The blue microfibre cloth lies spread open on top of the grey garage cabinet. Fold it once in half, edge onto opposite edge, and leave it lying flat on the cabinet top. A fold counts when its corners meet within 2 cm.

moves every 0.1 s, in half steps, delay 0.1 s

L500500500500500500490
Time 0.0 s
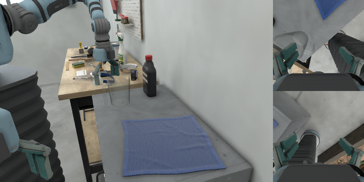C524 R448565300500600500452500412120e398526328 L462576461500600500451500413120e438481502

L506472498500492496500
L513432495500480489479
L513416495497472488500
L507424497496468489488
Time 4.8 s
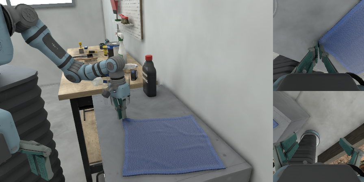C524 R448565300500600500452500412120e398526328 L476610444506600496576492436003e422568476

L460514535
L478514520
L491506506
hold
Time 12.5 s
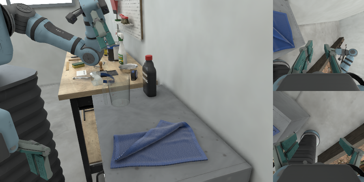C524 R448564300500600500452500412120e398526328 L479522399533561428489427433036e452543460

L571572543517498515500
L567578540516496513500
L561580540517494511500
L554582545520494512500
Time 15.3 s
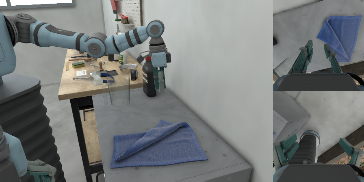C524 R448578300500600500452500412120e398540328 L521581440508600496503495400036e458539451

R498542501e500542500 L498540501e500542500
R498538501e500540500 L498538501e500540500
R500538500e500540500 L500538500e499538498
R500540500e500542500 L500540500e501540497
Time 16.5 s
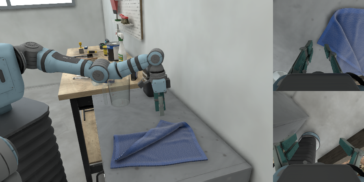C524 R448604300500600500452500412120e398566328 L521607441508600495503495400036e459565451

L498502501
hold
hold
L500502500
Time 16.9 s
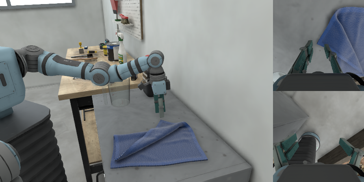C524 R448605300500600500452500412120e398566328 L521607441508600495503495400036e458565451

hold
L499518496501496502500
L497538493500492504500
L496542495
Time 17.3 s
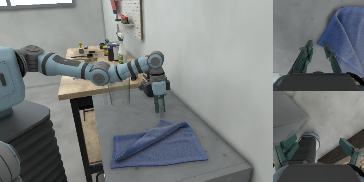C524 R448605300500600500452500412120e398566328 L521612440507600496506495400036e458566450

L499530498
L500516496
L501506491500500500487
L499502487
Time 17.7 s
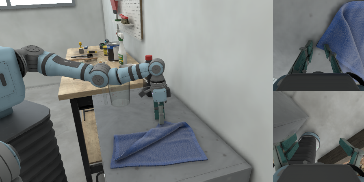C524 R448605300500600500452500412120e398566328 L521616439506600496507495400036e458566450

L499502487500500500478
L502502488
R500500500 L503502490500500500492
L502502493500500500494
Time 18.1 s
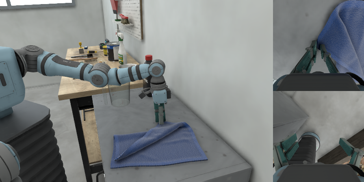C524 R448605300500600500452500412120e398566328 L521616436506600496507495400005e458565448

L500504496
L499502496
L500500496
L502478484494498496500
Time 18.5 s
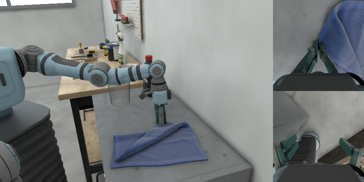C524 R448605300500600500452500412120e398566328 L521616435506600496507495400004e458565447

L504446471488498492500
L509424458484496487500
L520412447479492485500
L529414437478488483500
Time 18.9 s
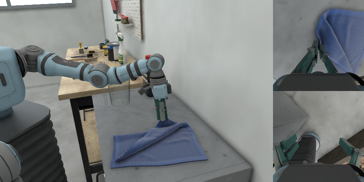C524 R448605300500600500452500412120e398566328 L523602427515598485510484402004e458564446

L534420429480484482500
L539440418481482479500
L541460409482480475500
L547488406483482472500
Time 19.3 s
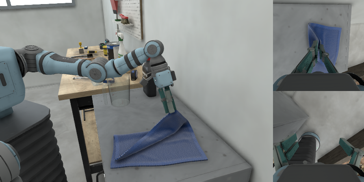C524 R448605300500600500452500412120e398566328 L531589410531592476519469407004e458557439

L549516412483484474500
L536520443488490481500
L515508479
hold
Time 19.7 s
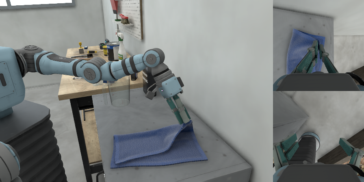C524 R448605300500600500452500412120e398566328 L538591398544585472521460411004e457556433

hold
hold
hold
L514524475496498489500
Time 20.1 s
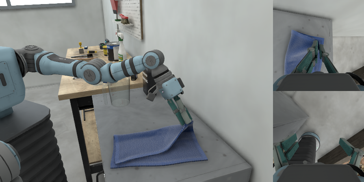C524 R448605300500600500452500412120e398566328 L538591398545585471521459411004e457557433

L526548456490498476500
L529564452490500469500
L524568458490502469500
L517566467492504473500
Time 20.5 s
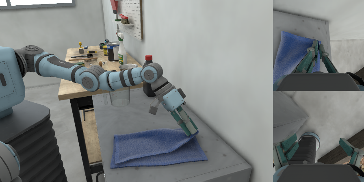C524 R448605300500600500452500412120e398566328 L543604388560573466512450414004e453568430

L511554479494504479500
L505532490497502486500
hold
hold
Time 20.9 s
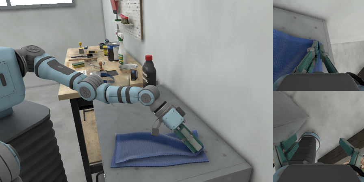C524 R448605300500600500452500412120e398566328 L545611386566566463506447415004e451573430

hold
L498494501500500500514
L498488501500500500530
L498486501
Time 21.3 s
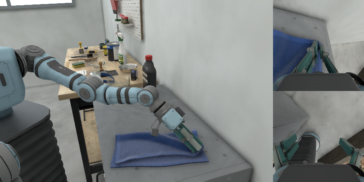C524 R448605300500600500452500412120e398566328 L545609386566566463506447415017e451574430

L498482501500500500520
L494468502
L491458506
L491470506
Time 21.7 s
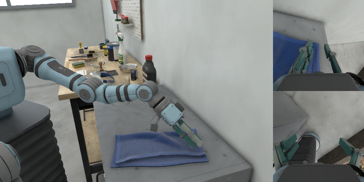C524 R448605300500600500452500412120e398566328 L543602386566565463506447415036e451575431

hold
L500500500
hold
R500498500 L500498500
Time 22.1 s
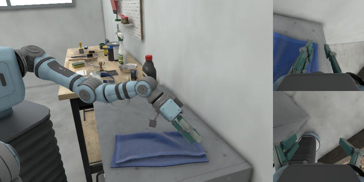C524 R448605300500600500452500412120e398566328 L543602386566566463506447415036e451575431

R500490500e500492500 L500490500e501492502
R498476501e500478500 L498474501e501478502
R498460501e500462500 L498458501e501462502
R498448501e500452500 L498448501e500452500
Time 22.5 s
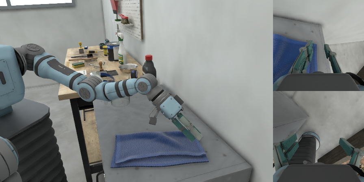C524 R448600300500600500452500412120e398561328 L543597386566565463506447415036e451571431

R498446501e502450499 L498448501e502452499
R500450500e502452499 L500450500e502454499
R500460500e500458500 L500458500e500458500
R500464500e500460500 L500462500e500460500
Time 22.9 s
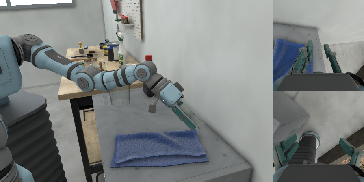C524 R448589300500600500452500412120e398551328 L543586387566566463506447415036e451561431

R500468500e498464501 L500468500e498462501
R500480500e498476501 L500482500e498472501
hold
hold
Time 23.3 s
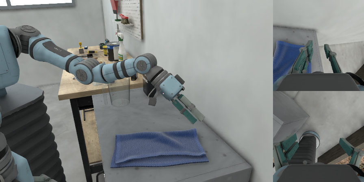C524 R448585300500600500452500412120e398546328 L543582387566566463506447415036e451555431

hold
hold
L477508492509510507500
L456520485519518516500
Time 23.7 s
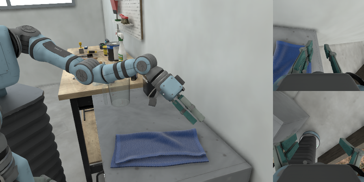C524 R448585300500600500452500412120e398546328 L542583386564568463504449414036e451556431

L444524483523520519500
L442524484524520518500
L442526484524522518500
L443526486525522520500
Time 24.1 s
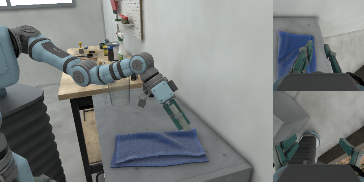C524 R448585300500600500452500412120e398546328 L530588383549581468496465406036e449556427

L439524487523522521500
L435524489523522521500
L435524489523522519500
L436522491524522518500
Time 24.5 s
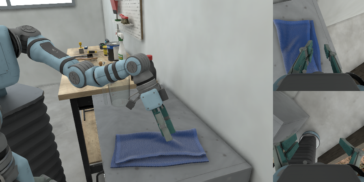C524 R448585300500600500452500412120e398546328 L515594380531592477483482403036e447556422

L434522490524524518500
L432522492523524521500
L431522493523522521500
L429520494523524521500
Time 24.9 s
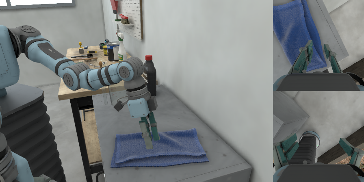C524 R448585300500600500452500412120e398546328 L503598378518598488470494405036e443556417

L429520494523524519500
L429522495523524519500
L428522496523524519500
L429520495521522520500
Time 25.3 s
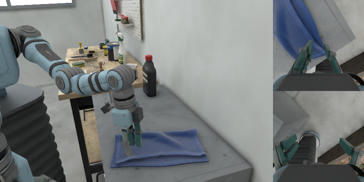C524 R448585300500600500452500412120e398546328 L488603377504600502454504411036e438558411

L444516499517518517500
L457510500513514512500
L477504501
L492502501503502503500
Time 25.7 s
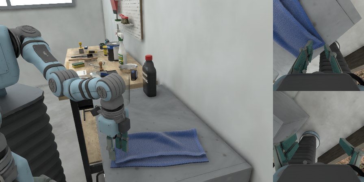C524 R448585300500600500452500412120e398546328 L479605377497599512445508417036e435558408

hold
hold
L496524506489500494500
L494548511480498488500
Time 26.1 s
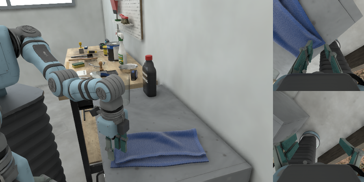C524 R448585300500600500452500412120e398546328 L478607377498600509445507417036e433562409

L494546511486498492500
L496532506495500498500
hold
L500504500
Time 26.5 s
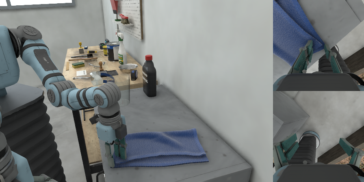C524 R448585300500600500452500412120e398546328 L477614379502600503445503416036e430570412

hold
hold
L500502500
L501504502
L502502506
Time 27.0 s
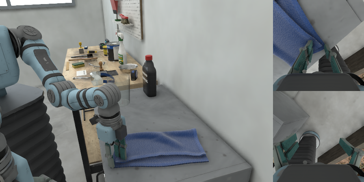C524 R448585300500600500452500412120e398546328 L477615379502600503445503416036e430570412

L506502509499500498490
L506502510499500498490
L507504512500500500490
L506504510501500502490
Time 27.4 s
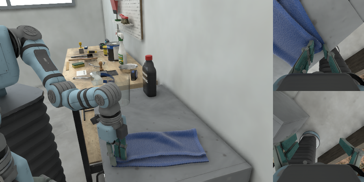C524 R448585300500600500452500412120e398546328 L479615380503600503445504416024e430571414

L505504507500500500490
L502504506498500501492
L501504504498500501494
L501504504
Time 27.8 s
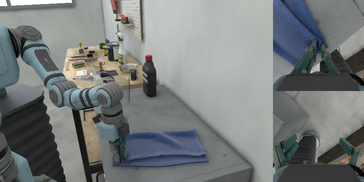C524 R448585300500600500452500412120e398546328 L480615382502600502445503416005e431571415

L501502504500500500495
L501496504
L501490502
hold
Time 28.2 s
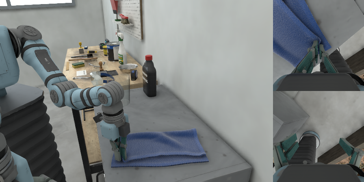C524 R448585300500600500452500412120e398546328 L480615382502600502445503416003e431571415

hold
hold
L499484496510500509500
L495472493520500518500
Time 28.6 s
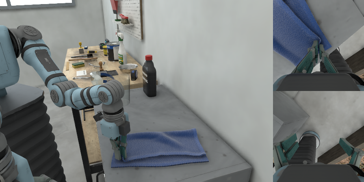C524 R448585300500600500452500412120e398546328 L480613382500600505445504416003e432568414

L486476486517500517500
L478490483511500511500
L482506488503500503500
L492516497497500499500
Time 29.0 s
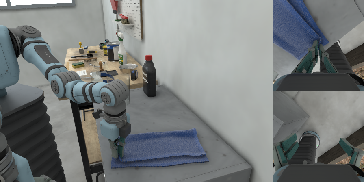C524 R448585300500600500452500412120e398546328 L477610379491599514445507417003e435559409

L498514501
hold
hold
L500500500
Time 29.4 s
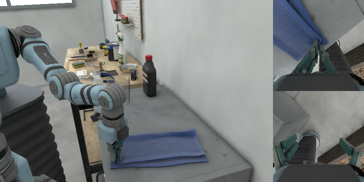C524 R448585300500600500452500412120e398546328 L476612379492599513445506417003e435561410

L500500500500500500515
L500496500
L500492500499500498531
L500490500
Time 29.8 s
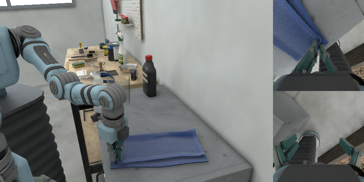C524 R448585300500600500452500412120e398546328 L476612379492599512445506417028e435561410

L500488500503500501509
L500472500507500506500
L504454499508502510500
L515462500508516503500
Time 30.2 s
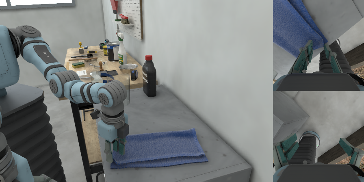C524 R448585300500600500452500412120e398546328 L477606379489598516444507417036e437554408

L526482507507528495500
L530490512505534491500
L530492512505536490503
L532492509506536489500
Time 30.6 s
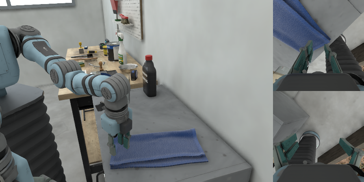C524 R448585300500600500452500412120e398546328 L482603381496598521429512430037e439550408

L532492509509536490500
L532490509508536493500
L533490508508536493500
L533492507510536492500
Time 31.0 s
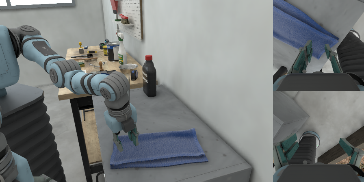C524 R448585300500600500452500412120e398546328 L490601383510596527413521456040e439549407

L533492507510536492500
L533490507510536492500
L533492507510536492503
L534492504508534493500
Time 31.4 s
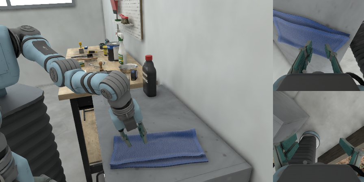C524 R448585300500600500452500412120e398546328 L496599384521593529406528479040e439549407

L536492503510534492500
L536492503510534492500
L536492503510536492500
L536492503512536491500
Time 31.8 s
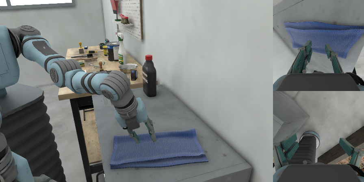C524 R448585300500600500452500412120e398546328 L505598385535590528406533509042e439550408

L536492503512534491500
L535492501512534491503
L537490501512534491500
L537490501512534491500
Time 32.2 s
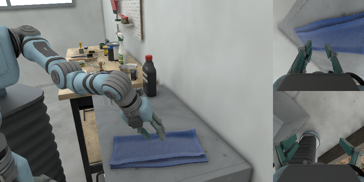C524 R448585300500600500452500412120e398546328 L511596385545585526413536533045e439551409

L537490501512534491500
L537490501513534490500
L537488501514534492500
L535488501514534492500
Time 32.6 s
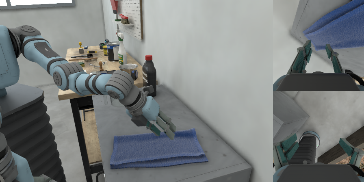C524 R448585300500600500452500412120e398546328 L520593385557579521429536560045e440552411

L534490499512534491503
L532490500513534490500
L533490502513534490500
L532490500513532490500
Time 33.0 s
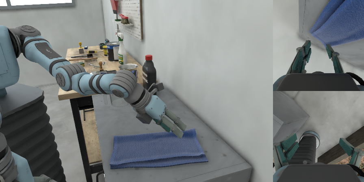C524 R448585300500600500452500412120e398546328 L527592386565575514446533577048e441555413

L532492498513532490500
L530492499515532490500
L530492499515532490500
L530492499515532490500
